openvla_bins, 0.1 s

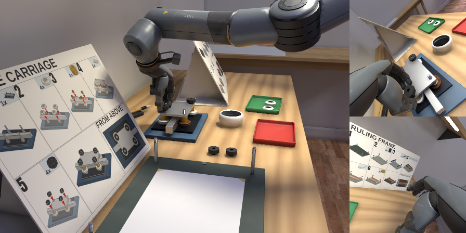R 411 -364 1320, 0 94 34, -74 -23 64, 96, tips 17 -13 122, 29 106 123, 6 107 125, -18 107 121. L -33 -33 1019, -1 94 33, -31 31 -90, 31, tips 17 -23 123, 26 -71 124, 6 -70 124, -13 -40 67. Camera 395, 0 -94 -34

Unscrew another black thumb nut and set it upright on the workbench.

128 128 128 128 128 128 255 128 128 128 128 128 128 128 128 128 128 128 128 128 128 128 128 154 138 83 128 128 128 128 128 128 128 128 128 128 128 128
